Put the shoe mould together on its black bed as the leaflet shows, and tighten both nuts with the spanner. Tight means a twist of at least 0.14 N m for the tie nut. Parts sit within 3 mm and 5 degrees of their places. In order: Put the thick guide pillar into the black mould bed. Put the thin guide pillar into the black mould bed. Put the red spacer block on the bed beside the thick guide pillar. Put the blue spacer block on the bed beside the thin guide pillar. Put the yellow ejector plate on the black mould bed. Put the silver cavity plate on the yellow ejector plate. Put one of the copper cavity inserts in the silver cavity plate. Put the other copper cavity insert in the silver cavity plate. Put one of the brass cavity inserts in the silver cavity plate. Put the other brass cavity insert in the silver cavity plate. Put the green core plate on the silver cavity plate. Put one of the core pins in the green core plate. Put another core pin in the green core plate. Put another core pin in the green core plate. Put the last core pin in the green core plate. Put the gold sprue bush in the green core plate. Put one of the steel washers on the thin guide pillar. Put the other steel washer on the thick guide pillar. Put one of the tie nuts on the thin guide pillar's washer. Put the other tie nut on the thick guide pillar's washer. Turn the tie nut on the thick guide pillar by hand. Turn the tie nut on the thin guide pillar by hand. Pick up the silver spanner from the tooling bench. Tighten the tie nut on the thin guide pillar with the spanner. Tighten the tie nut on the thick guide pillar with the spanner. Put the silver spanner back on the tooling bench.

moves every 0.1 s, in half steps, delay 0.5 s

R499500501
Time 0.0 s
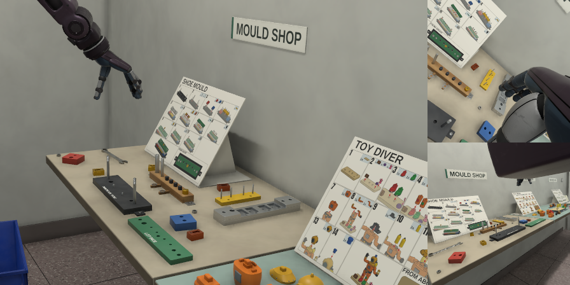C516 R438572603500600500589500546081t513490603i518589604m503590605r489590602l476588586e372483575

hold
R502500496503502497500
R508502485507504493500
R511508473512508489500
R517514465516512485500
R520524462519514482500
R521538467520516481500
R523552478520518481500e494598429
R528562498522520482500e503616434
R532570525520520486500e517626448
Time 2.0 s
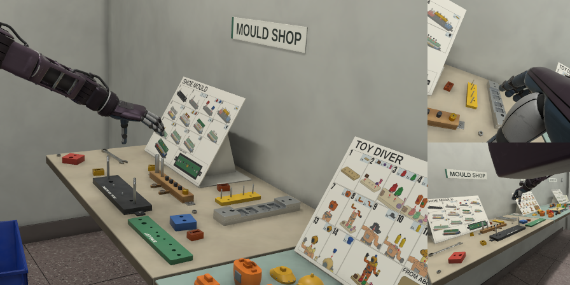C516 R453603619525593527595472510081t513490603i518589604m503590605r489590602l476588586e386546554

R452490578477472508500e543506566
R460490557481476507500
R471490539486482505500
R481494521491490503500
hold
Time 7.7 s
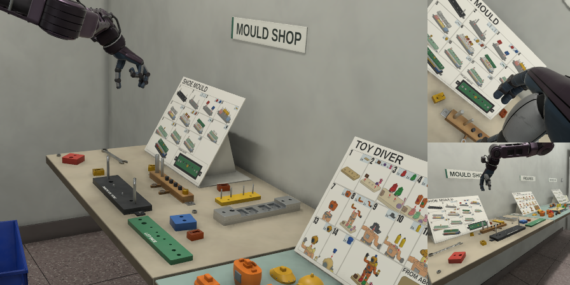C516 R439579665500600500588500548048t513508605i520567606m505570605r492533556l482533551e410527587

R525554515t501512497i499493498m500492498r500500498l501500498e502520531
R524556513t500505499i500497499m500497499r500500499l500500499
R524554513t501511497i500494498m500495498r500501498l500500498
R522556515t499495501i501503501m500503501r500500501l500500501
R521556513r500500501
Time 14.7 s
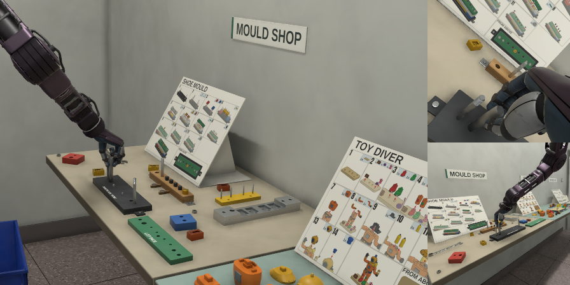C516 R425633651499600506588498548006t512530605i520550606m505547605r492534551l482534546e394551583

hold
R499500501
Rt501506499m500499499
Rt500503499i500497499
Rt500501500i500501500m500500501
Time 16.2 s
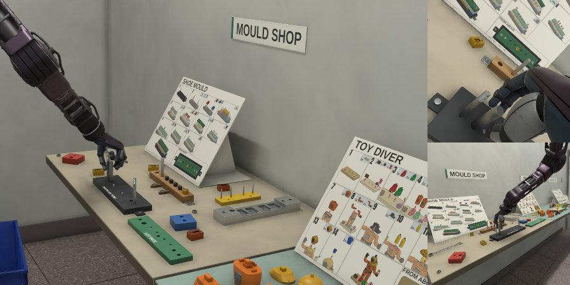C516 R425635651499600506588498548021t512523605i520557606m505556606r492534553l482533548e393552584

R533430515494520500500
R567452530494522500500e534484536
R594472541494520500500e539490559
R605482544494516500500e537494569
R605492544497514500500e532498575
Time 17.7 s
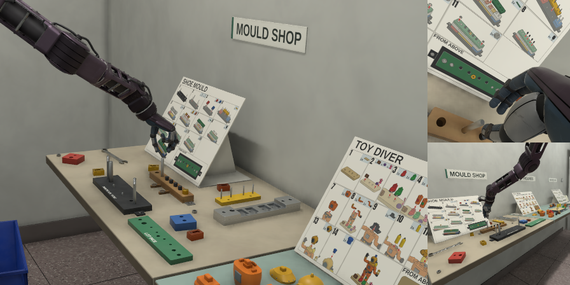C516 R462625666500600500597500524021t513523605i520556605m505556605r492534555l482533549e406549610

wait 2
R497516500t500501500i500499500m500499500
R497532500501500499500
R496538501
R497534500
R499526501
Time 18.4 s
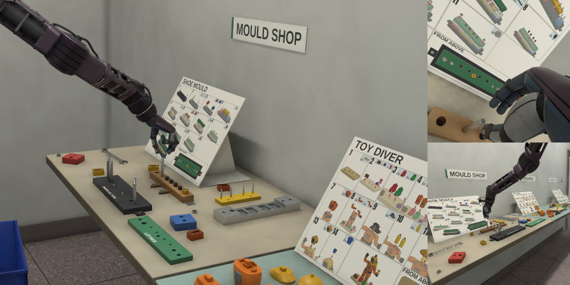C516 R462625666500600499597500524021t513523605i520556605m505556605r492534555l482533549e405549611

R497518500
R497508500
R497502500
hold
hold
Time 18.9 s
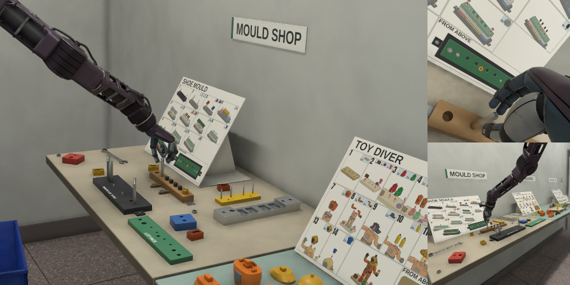C516 R462634666500600500597500524019t513524605i520555605m505555605r492534555l482533549e403553616

Rt500506500i500495500m500495500
hold
Rt500506500i500495500m500494500
Rt500506500i500495500m500494500
Rt500506500i500495500m500494500
Rt500506500i500495500m500494500
R499488501t500504498i500498499m500499499
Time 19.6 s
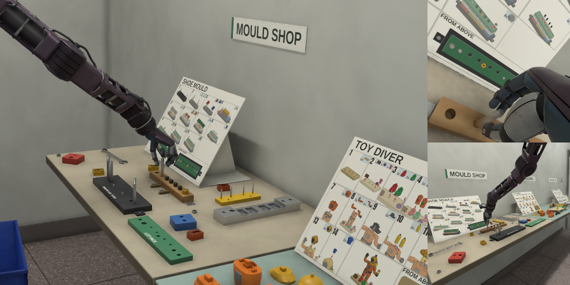C516 R462635665500600500597500524014t513526605i520553605m505553606r492534555l482533549e402554617

R499468501t500504498r500500499
R495444489500498500500r500500498l501500499e519470450
R485426467500494500500i499498499m500499499e521456417
R475432436500490500500t501503499r500500498l500501498
R463458403500486500500
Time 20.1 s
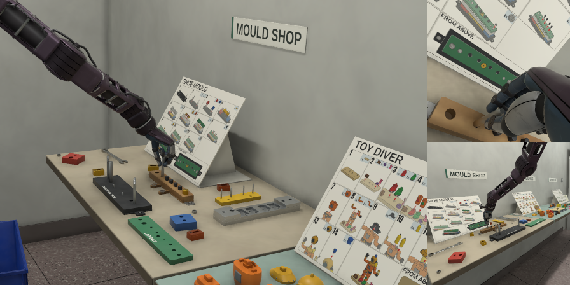C516 R462635665500600500597500524002t513532606i520548606m505545606r492534555l482533549e402554616

R455486383500482500500
R451508375499482501500
R453518377499482501500
R454522378500482500500
R461530394501482501500
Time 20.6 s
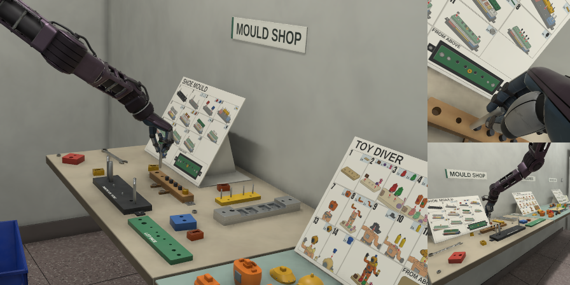C516 R459621656501600500596499529002t513532605i520548605m505546605r492534553l482533548e405544594

R470542421501486501500
R482538451
R492518480499498501500
R497504497
hold
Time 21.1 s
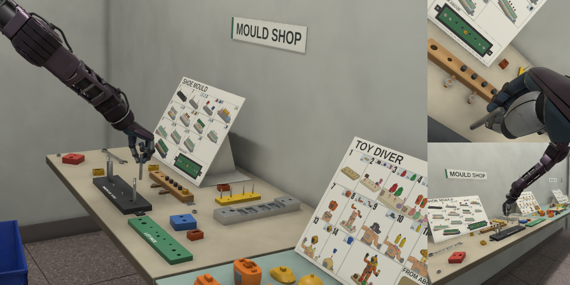C516 R447624624501600500590499544002t513532605i520548605m505546605r492534553l482534547e394537571

hold
hold
hold
hold
R500500503
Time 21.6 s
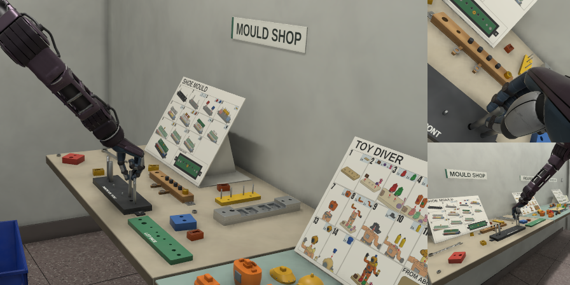C516 R444630616500600500587500549002t513532605i520548605m505546605r492534553l482534547e392538569

hold
R500498503
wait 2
R499504499506500495500
R499510496510500490500
R497512494509500495500
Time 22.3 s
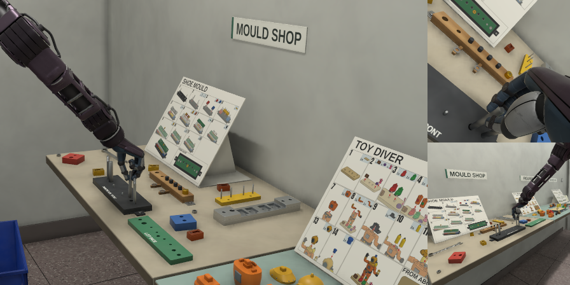C516 R444630616500600500587500548002t513532605i520548605m505546605r492534553l482534547e392538569

R500508497
R501506501
R503504503
R501502501
R500502500
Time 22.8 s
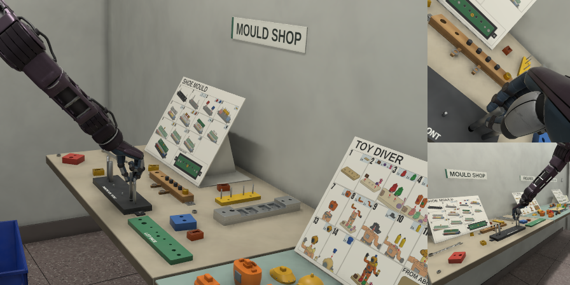C516 R444631615504600505587494548002t513532605i520548605m505546605r492534553l482534547e389541568

R497504500
R497508503
R499510501
R499510501
R499506501
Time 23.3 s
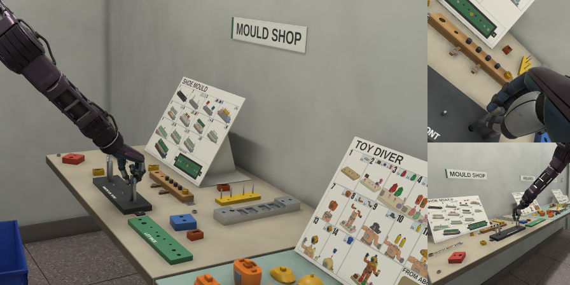C516 R445633615504600505587494548002t513532605i520548605m505546605r492534553l482534547e389542569

hold
R499500501
hold
hold
Rt500502499i500498499m500499500
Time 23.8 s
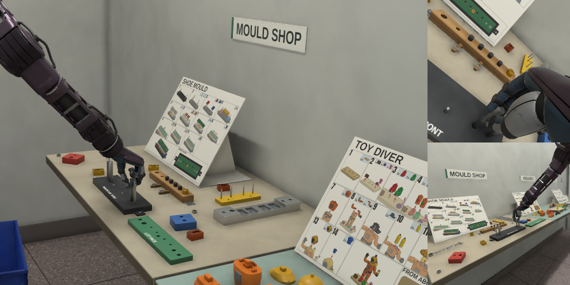C516 R445635615503600505587494548002t513532605i520548605m505546605r492534552l482534547e389544570

Rt499500500i500499500m500499500
Rt500498500i500502500m500502500
Rt500496500i500505500m500505500
Rt500493500i500507500m500508500r500500501l500500501
Ri500505500r500500502
Rt500497500i500501500
Rm500501500r499500503l500500501
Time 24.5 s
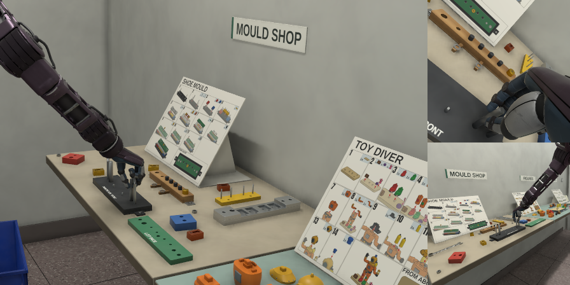C516 R445635615504600505587494548004t512531605i520549606m505546605r492534552l482534547e389545570

R499494501r499500503
R500482503r499500503
R500470503r500500501
R499462501
R497468500
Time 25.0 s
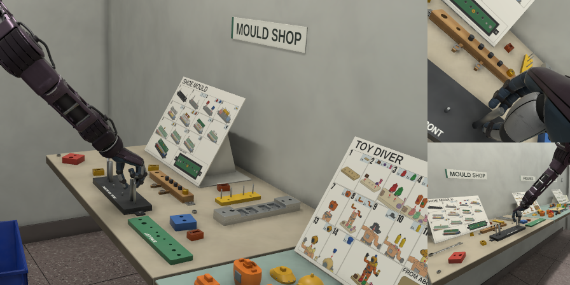C516 R445635615504600505587494548016t512525605i520554605m506554605r492534554l482534548e389544570

R499482501r500500499
hold
hold
hold
hold
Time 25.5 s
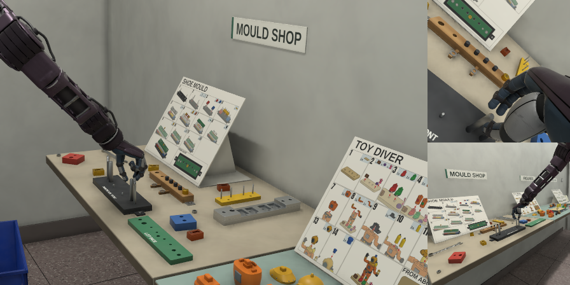C516 R445628615504600505587494548016t512525605i520554605m506554605r491534556l482534549e390539567

hold
Rt500497500i500504501m500501500
Rt500487502i500515503m500510502r500497508l501498504
Rt500474501i499526501m499519503r499505529l502498519
Rt500469498i498527498m498529500r497532545l498516538
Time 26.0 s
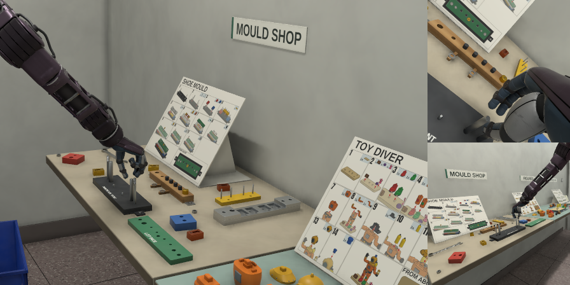C516 R445628615504600505587494548016t512525605i520554605m506554605r491534555l482534549e390539567

Rt500476497i498521496m498522499r497555537l494547535
Rm499517497r498550517l493554517
Rr501524502l496539499
Rr501511498l500514495
Rl500505497
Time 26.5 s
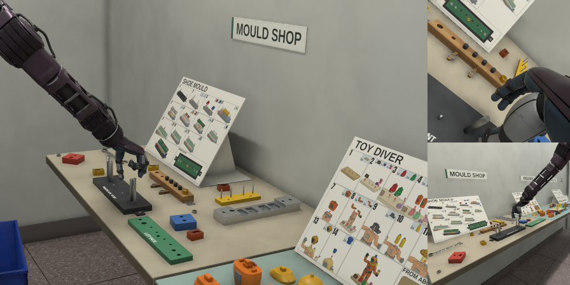C516 R445628615504600505587494548069t512498605i519581606m504577607r489548595l482538580e390539567

hold
Rl500501500
hold
R493500510499498499500t500508501i499492501m500494500r500495500l500497502e504498502
R482500528499494499500
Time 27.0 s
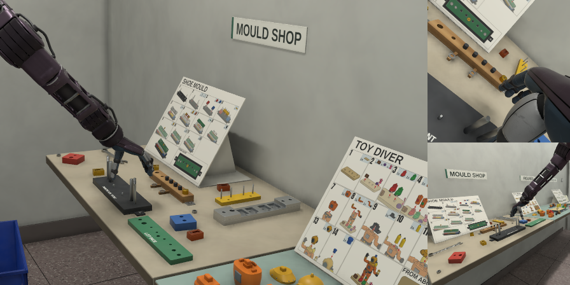C516 R445628615504600505587494548081t512490603i518589604m504589605r489589602l476586586e390539567

R466500551497488500500t500507501m500494501r500495500l500497502
R451502573496482498500t500503500m500499500r500495500l500497502
R439504590494478497500t500501500m500497500
R433506598494476497500
R430504604493476498500
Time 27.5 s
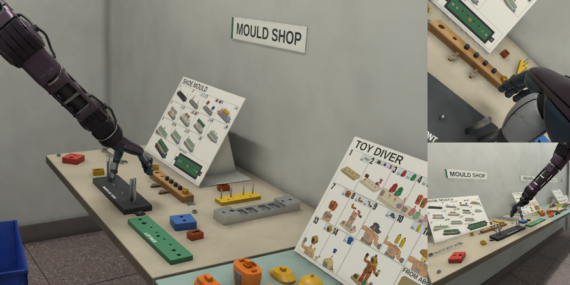C516 R443628617504600505586494550076t512495604i517582605m504585605r489586602l476585587e390539567

R429504605494476497500l500501500e513532546
R430506604494476497500
R432504603494476497500
R430504604494474497500
R430504604494476497500
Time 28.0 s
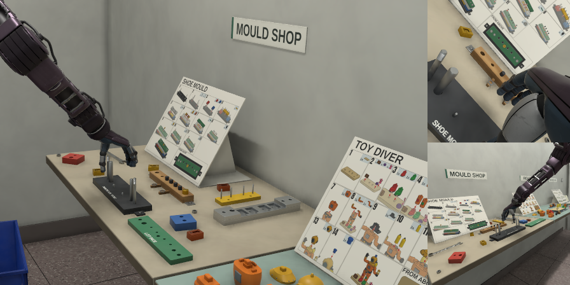C516 R429629640505600501576495565070t512498604i517581605m504581605r489581602l476581590e391545573

R429506603494476497500e505536575
R429506605496476496500e503534582
R432504603496476496500e499532586
R430504601496476496500e493530589
R430504601495476494500e487526592
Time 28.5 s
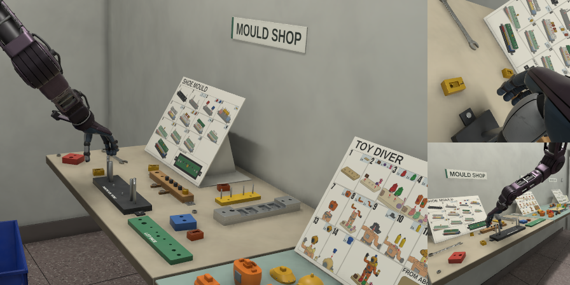C516 R411630666509600497559497580070t512498604i517581605m504581605r489581602l476582589e394555589

R430506601496474493500e481522597
R438514591497478494500
R454526568497484497500
R470528542499490499500
R487518518
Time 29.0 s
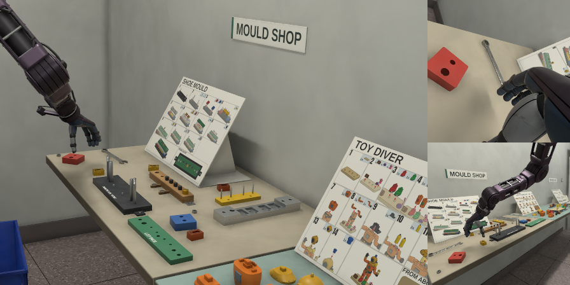C516 R393632693514599495540499592070t512498604i517581605m504581605r489581602l476582589e393564612

R496506504
hold
hold
hold
hold
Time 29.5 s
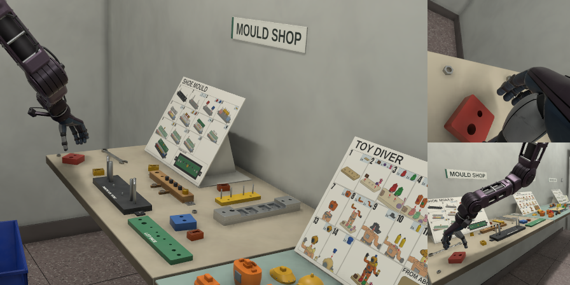C516 R383637709517598495528500596070t512498604i517581605m504581605r489581602l476582589e387568628

R499500499
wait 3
R500518503
R501534504
R500538503
R500534503
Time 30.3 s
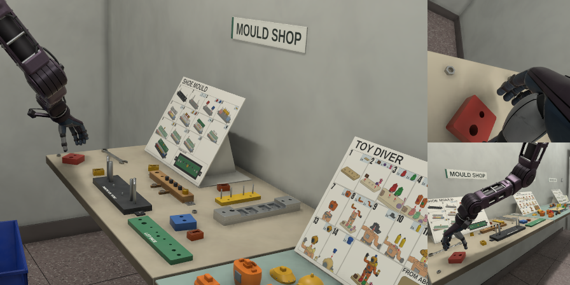C516 R383637708517598495528500596070t512498604i517581605m504581605r489581602l476582589e387568628

R499526501
R500518500
R500508500
R499502501
hold
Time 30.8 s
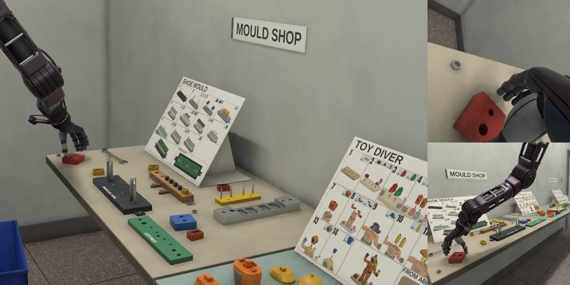C516 R384644709517598495528500596070t512498604i517581605m504581605r489581602l476582589e383570630

hold
Rt500506500i500495500m500495500r500495500l500498501
hold
Ri500495500m500495500r500495500l500497501
Rt500505500i500495500m500495500r500495500l501496502
Rt500505500i500495500m500495500r500495500
Rt500505500i500495500m500495500r500495500l500491501
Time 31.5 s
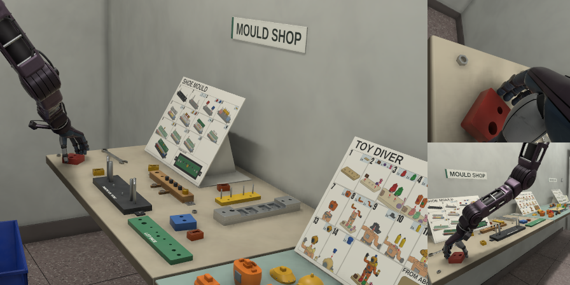C516 R384647709517598495528500596068t512499604i517580605m504580605r489580602l476581589e382571631

Rt500505500i500495500m500495500r500495500l500493501
Rt500501500i500499500m499500500r500494500l500494500
Rt500506500i500497500m500499500l500497500
Rt500513499i500495500m500498500r500499500
Rt500518499i500493500m500496500r500499500
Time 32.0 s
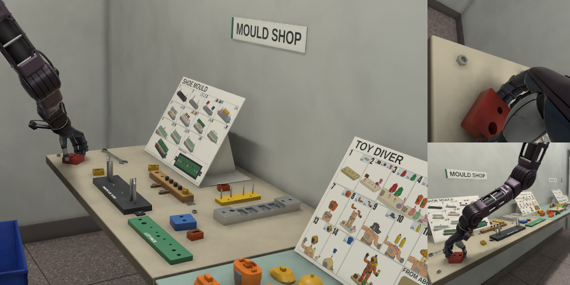C516 R384647709517598495528500596052t513507604i517572605m504572605r489572602l477575592e382570631

R499490501
R499478501t500517498i500491499m500495499l500499500e517490495
R499464501t500515498i500490499m500494499
R500460500
R499472501
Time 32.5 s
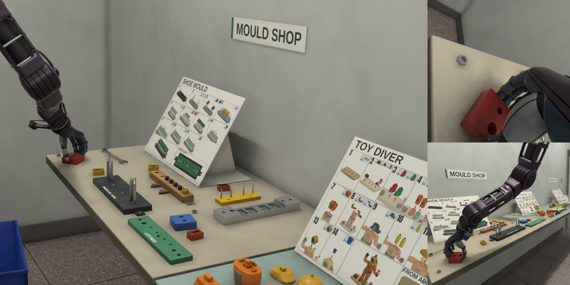C516 R384647709517598495528500596050t513508604i517571605m503571605r489570602l477568592e382570631

R499488501500498500500
hold
hold
hold
B504494500
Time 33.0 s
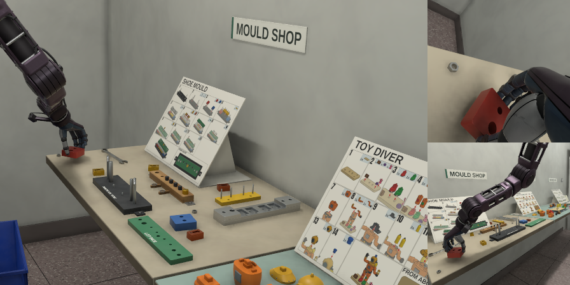C516 R384639709517598495528500596049t513509605i517570605m503571606r489570602l477567592e386568629

B512484501
B521474502
B527465503
B533457504
B536452504
Rt499516498r501498500 B537451504
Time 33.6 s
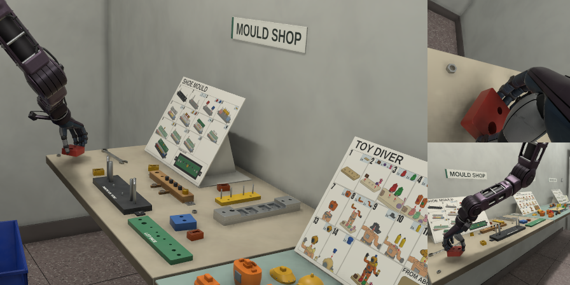C516 R385639708517598495527500596049t513509605i517570605m503571606r489570602l477567592e390568627

B536453504
B534457504
B529463503
B521472502
B514481502
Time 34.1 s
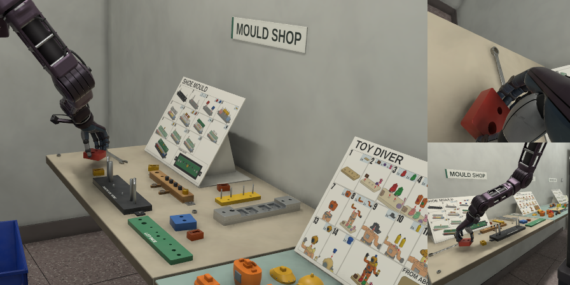C516 R410639697517598496526500597049t513509605i517570605m503571606r489570602l477567592e416568616

B506492501
hold
hold
hold
hold
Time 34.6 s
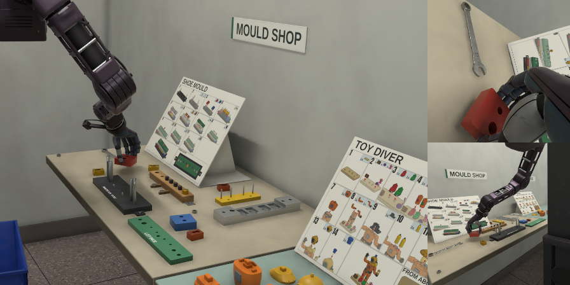C516 R433639688517599496525500597049t512509605i517570605m503571606r490570602l477567592e437568608

hold
hold
hold
hold
R496478493500496500500
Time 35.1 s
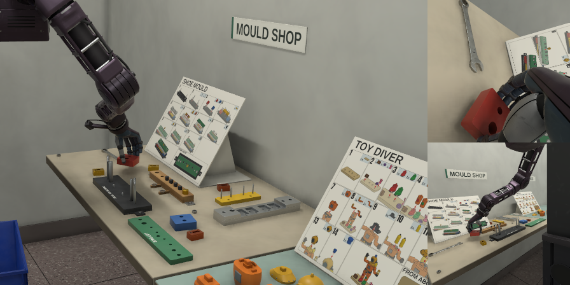C516 R432639688517598496525500597049t512509605i517570605m503571606r490570602l477567592e438568607

R493458484500490500500
R487442463500474500500
R482434440500460500500
R477434420500448500500
R473438407500440500500e567426426
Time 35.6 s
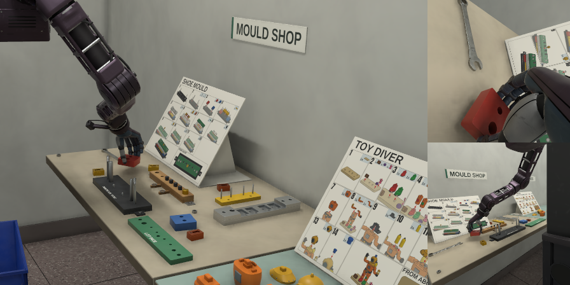C516 R433639687517598496524500597049t512509605i517570605m503571606r490570602l477567592e439568606

R469446400499436501500e563416433
R470460401499436501500
R477496426499450501500
R486528456499468501500
R492528480
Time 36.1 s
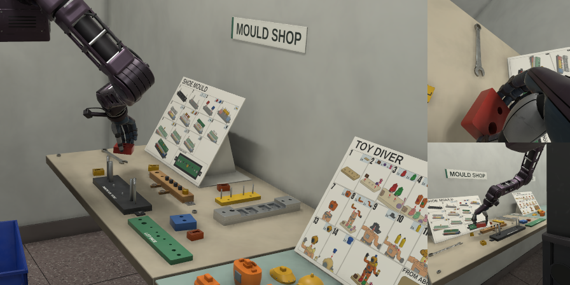C516 R428622671518598503487499599049t512509605i517570605m503571606r490570602l477567592e453556590

R497512494
hold
hold
hold
R494506503503498494500
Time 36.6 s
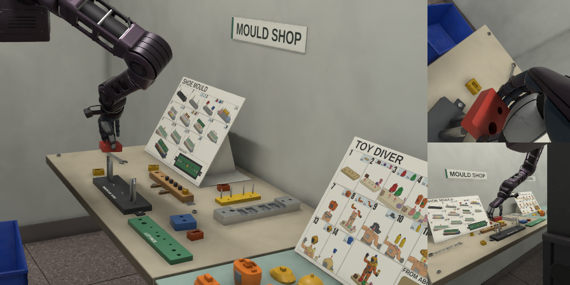C516 R423621655515598509452499588049t512509605i517570605m503571606r490570602l477567592e459545582

R491514505506496489500t501516498r500498500
R493520504
R496520501502498496500
R499518501
R499516501
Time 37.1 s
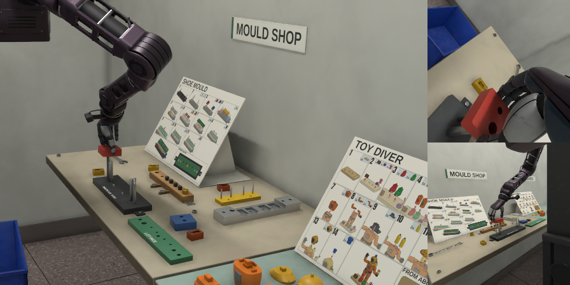C516 R423622654516598509452500588049t512509605i517570605m503571606r490570602l477567592e458546581

R500510503
R500506503
hold
R497502503
R494502503
